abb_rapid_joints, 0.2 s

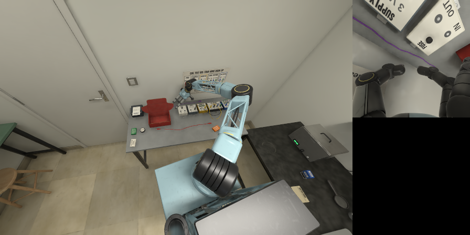R joints 54 88 68 80 103 -49 80, 864 -184 93, 26 23 -94, -51 86 7, 27, tips 0 -26 158, 30 125 157, 0 24 160, -30 124 157. Torso joints 683. Camera 9 178 1026, 56 -20 -80, -34 -94 0
MoveAbsJ [54.5,88.5,67.5,80.0,103.4,-49.1,80.3], vmax, fine, tool0;
g_MoveTo 27.2;
Set_thumb [0.0,-26.5,157.6];
Set_index [30.3,124.8,157.0];
Set_middle [0.0,24.0,159.9];
Set_ring [-30.3,124.4,157.1];
Set_torso [682.9];

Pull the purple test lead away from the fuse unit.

MoveAbsJ [53.0,90.2,67.0,79.4,102.5,-47.7,78.8], vmax, fine, tool0;
g_MoveTo 27.0;
Set_thumb [0.0,-27.2,157.8];
Set_index [30.3,124.4,157.3];
Set_middle [0.0,23.9,160.0];
Set_ring [-30.3,123.8,157.7];
